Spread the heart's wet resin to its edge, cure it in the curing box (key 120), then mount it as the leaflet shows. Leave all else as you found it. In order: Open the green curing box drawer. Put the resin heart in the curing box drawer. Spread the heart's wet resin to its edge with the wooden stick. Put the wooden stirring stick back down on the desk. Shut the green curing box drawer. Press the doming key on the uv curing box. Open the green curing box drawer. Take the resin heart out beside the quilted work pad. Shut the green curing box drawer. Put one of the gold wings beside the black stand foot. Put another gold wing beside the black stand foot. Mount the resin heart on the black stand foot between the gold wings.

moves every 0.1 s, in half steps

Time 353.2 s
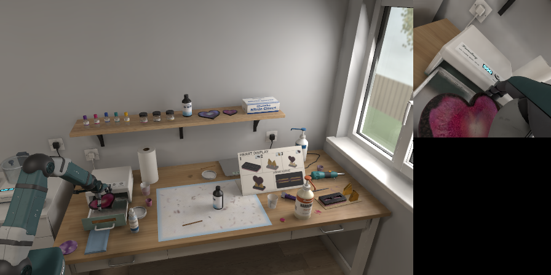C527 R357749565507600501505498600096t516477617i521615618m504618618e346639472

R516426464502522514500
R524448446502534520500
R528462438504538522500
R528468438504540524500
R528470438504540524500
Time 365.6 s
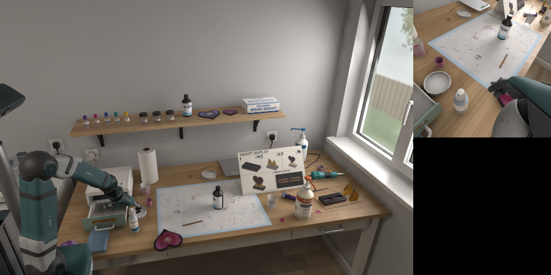C527 R392730520453586519585538537096t515469612i521623613m504625613e371616435

R454498506512450478500
R456502504510450478500
R454506502508450476500
R454512498508450476500
R454516494506450476500
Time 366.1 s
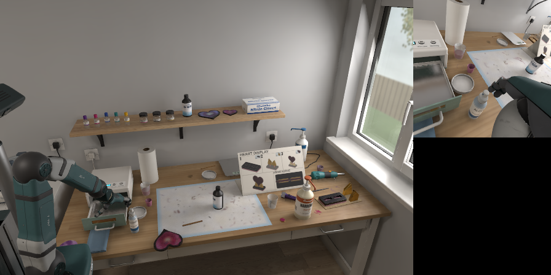C527 R382732520467594508565517574096t515469612i521623613m504625613e368615432

R454522490504452476500
R452524488504450476500
R452526486504450474500
R454526486504450474500
R456526486506454476500
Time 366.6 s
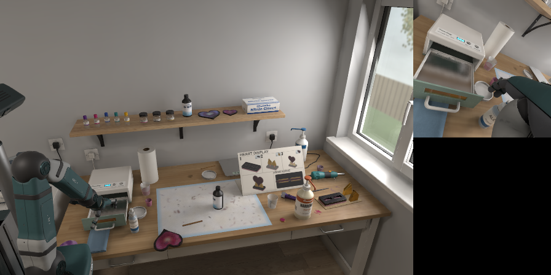C527 R372738516488599501529503596096t515469612i521623613m504625613e366615434

R458526486506456476500
R464520488504464482500
R474514492502476488500
R486506496502488494500
R494502498
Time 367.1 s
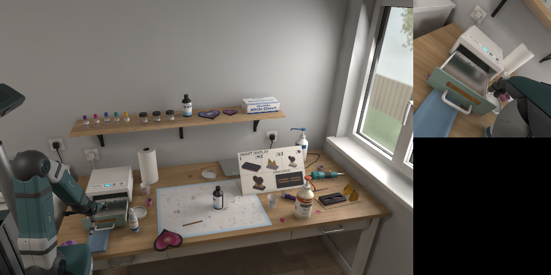C527 R366742514500600503506497600096t515469612i521623613m504625613e365616436

hold
hold
Rt500501501
Rt517511506i501504498m500502500
Rt548539506i502510494m500507500
Rt563570492i504513491m500520495
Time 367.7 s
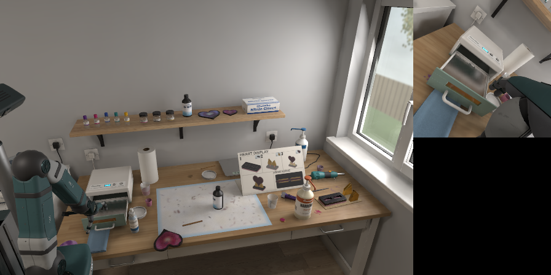C527 R366742514500600503506497600096t549492619i523631609m504631613e365616436

Rt546593471i504512491m500524490
Rt503594459i503509491m500515492
Rt476568467i502506494
Rt474533485i501502497m500502498
Rt486508500i501497503m500494506
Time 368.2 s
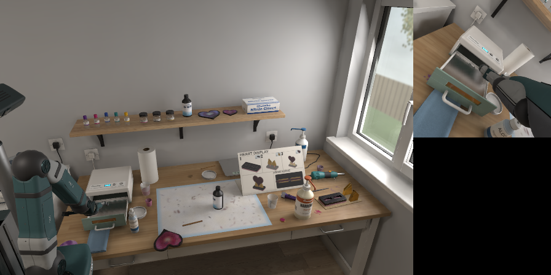C527 R366742514500600503506497600031t563601575i527642599m504651604e365616436

Rt491495510i502489510m500451523
Rt488487516i502478518m501403503
Rt480481515i501474518m501403455
Rt479485510m501445441
Rt486491503i500489505m500487459
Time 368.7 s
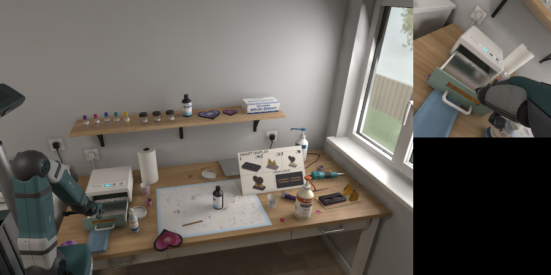C527 R366742514500600503506497600000t537582594i529613620m505541572e365616436

Rt492497499i500495502
Rt498497501m500500495
R500504500t500497501
R500520498498500500500
R500540496t499499500
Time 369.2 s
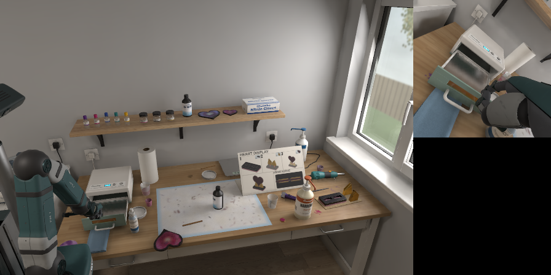C527 R366744514500600502506498600000t533578594i529610621m505541564e365616438

R500568496498500500500
R498590494
R498602494502500500500
R500602496506500500500
R500588502512500498500
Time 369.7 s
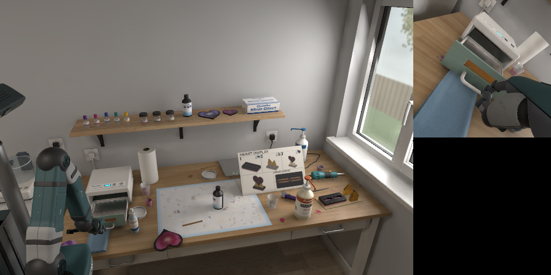C527 R366768513500600504506496600000t532578594i529610621m505541564e367628463

R498572508516498498500
R496546516516498498500
R496524524516498500500
R496510532514498500500
R494506536510498500500
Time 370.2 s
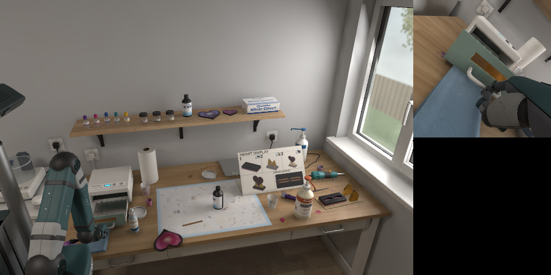C527 R365777519501599516504484599000t532578594i528609622m505541564e367641478

R492504542508498500500
R492502548508498500500
R490502560508498500500i501502499
R488502574508496500500
R486504582508496500500i501503499
